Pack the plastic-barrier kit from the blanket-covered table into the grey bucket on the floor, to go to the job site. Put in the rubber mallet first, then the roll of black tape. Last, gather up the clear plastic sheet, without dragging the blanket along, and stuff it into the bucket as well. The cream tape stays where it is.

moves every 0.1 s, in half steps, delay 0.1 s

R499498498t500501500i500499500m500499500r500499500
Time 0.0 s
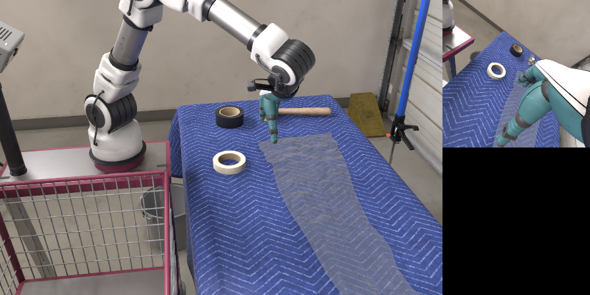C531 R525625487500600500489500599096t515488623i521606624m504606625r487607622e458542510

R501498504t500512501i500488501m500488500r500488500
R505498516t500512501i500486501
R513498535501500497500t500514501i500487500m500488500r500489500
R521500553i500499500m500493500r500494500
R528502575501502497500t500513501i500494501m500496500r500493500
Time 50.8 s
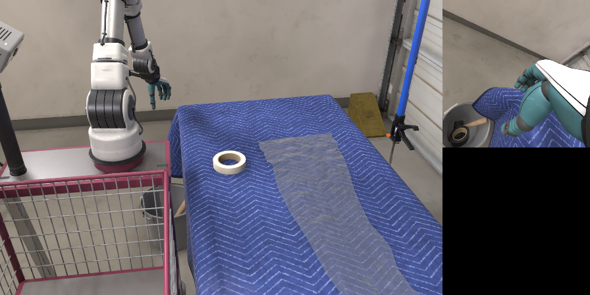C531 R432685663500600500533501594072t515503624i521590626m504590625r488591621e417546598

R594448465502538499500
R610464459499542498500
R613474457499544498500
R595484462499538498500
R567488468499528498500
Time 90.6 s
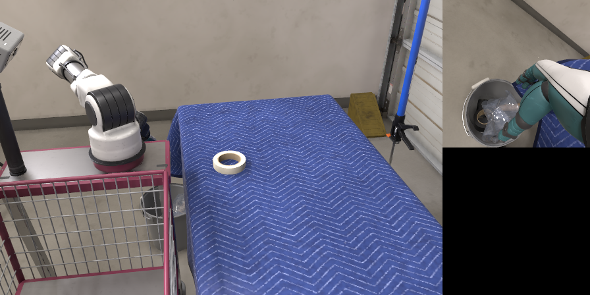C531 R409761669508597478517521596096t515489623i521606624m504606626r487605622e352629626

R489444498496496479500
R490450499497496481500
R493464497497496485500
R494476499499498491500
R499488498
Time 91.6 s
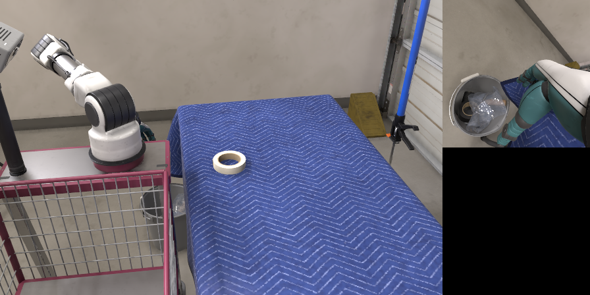C531 R408750669523594475517521596096t515487623i521606624m504607625r487607622e346619620

hold
hold
hold
hold
hold
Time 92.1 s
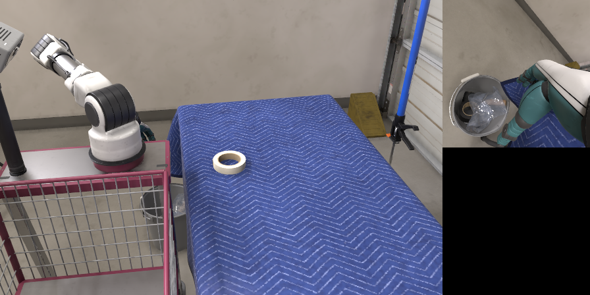C531 R407749669523594475517521596096t515487623i521606624m504607625r487607622e346619620

done
